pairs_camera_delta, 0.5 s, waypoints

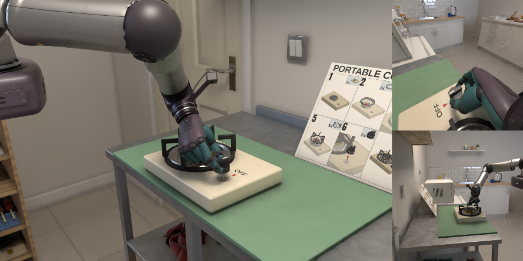R 56 79 883, 61 78 13, -24 34 -91, 19, tips 15 23 124, 15 69 125, 7 45 63, -10 43 56, -22 42 51. Base. Camera 1337, -5 -94 -34

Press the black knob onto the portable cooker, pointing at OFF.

position x=+1 y=+4 z=+2 rotation rx=+0.0 ry=+0.1 rz=+0.0 grip=-15 thumb thumb_x=+1 thumb_y=+18 thumb_z=-5 index index_x=+2 index_y=-18 index_z=-5 middle middle_x=+0 middle_y=+0 middle_z=+0 ring ring_x=+0 ring_y=+0 ring_z=+0 little little_x=+1 little_y=-1 little_z=+1 | base forward=+0 left=+0 turn_left=+0.0
